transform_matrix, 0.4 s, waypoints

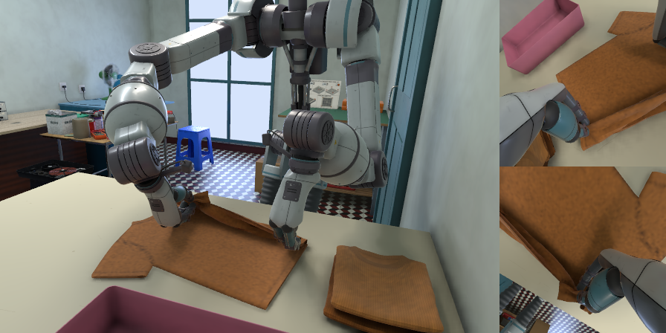R 589 -34 876, -94 -24 -24, 23 5 -97, 0, tips 22 51 152, 30 70 154, 6 69 153. L 576 260 860, -46 -5 -89, -88 -10 46, 0, tips 21 -50 154, 30 -68 156, 6 -62 154. Base. Camera 1207 520 1245, -82 -49 -31, -52 85 3
right matrix: -0.245 0.232 -0.941 0.589 0.969 0.048 -0.240 -0.034 -0.010 -0.971 -0.237 0.876; gripper: 0.000; thumb: 0.022 0.051 0.152; index: 0.030 0.070 0.154; middle: 0.006 0.069 0.153
left matrix: 0.112 -0.883 -0.457 0.576 -0.994 -0.100 -0.051 0.260 -0.001 0.460 -0.888 0.860; gripper: 0.000; thumb: 0.021 -0.050 0.154; index: 0.030 -0.068 0.156; middle: 0.006 -0.062 0.154
base: 0.000 0.000 0.000

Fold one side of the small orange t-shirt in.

right thumb: 0.023 0.061 0.148; index: 0.029 0.062 0.151; middle: 0.006 0.066 0.152
left matrix: 0.121 -0.893 -0.433 0.583 -0.993 -0.107 -0.056 0.259 0.003 0.436 -0.900 0.875; gripper: 0.017; thumb: 0.021 -0.037 0.152; index: 0.030 -0.078 0.153; middle: 0.006 -0.078 0.154
base: 0.000 0.000 -0.001
